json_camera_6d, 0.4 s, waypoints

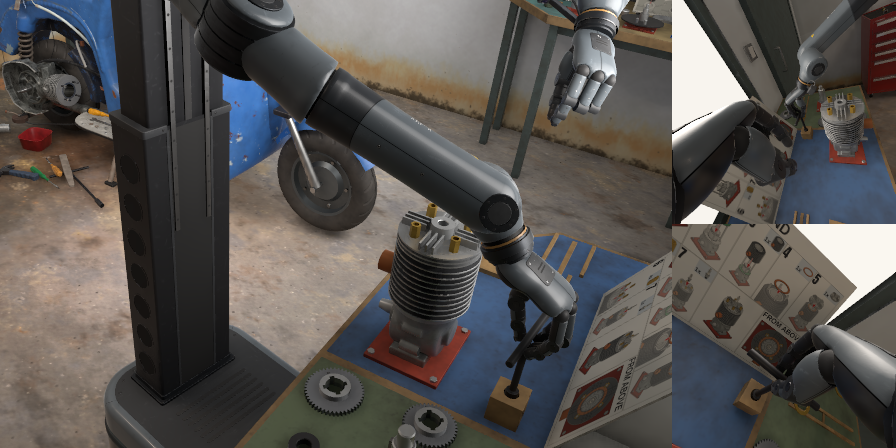R 263 151 913, -8 82 56, 86 34 -37, 8, tips 17 33 124, 24 56 125, 6 57 124, -13 54 121. L 347 -170 1061, -35 85 40, -5 -44 90, 8, tips 17 -30 123, 25 -63 125, 6 -44 75, -13 -40 66. Base. Camera 755, 9 -83 -55
{"right": {"position": [0.263, 0.151, 0.913], "rotation": [0.501, -0.451, 0.739, 0.861, 0.343, -0.375], "gripper": 0.008, "thumb": [0.017, 0.033, 0.124], "index": [0.024, 0.056, 0.125], "middle": [0.006, 0.057, 0.124], "ring": [-0.013, 0.054, 0.121]}, "left": {"position": [0.347, -0.170, 1.061], "rotation": [-0.936, -0.293, -0.194, -0.049, -0.438, 0.898], "gripper": 0.008, "thumb": [0.017, -0.030, 0.123], "index": [0.025, -0.063, 0.125], "middle": [0.006, -0.044, 0.075], "ring": [-0.013, -0.040, 0.066]}, "base": [0.000, 0.000, 0.000]}

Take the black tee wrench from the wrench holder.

{"right": {"position": [0.262, 0.151, 0.913], "rotation": [0.501, -0.450, 0.739, 0.861, 0.343, -0.375], "gripper": 0.000, "thumb": [0.017, 0.044, 0.120], "index": [0.024, 0.050, 0.122], "middle": [0.006, 0.053, 0.124], "ring": [-0.013, 0.054, 0.121]}, "left": {"position": [0.347, -0.170, 1.061], "rotation": [-0.936, -0.293, -0.194, -0.049, -0.438, 0.898], "gripper": 0.008, "thumb": [0.017, -0.030, 0.124], "index": [0.025, -0.064, 0.125], "middle": [0.006, -0.044, 0.075], "ring": [-0.013, -0.040, 0.066]}, "base": [0.000, 0.000, 0.000]}
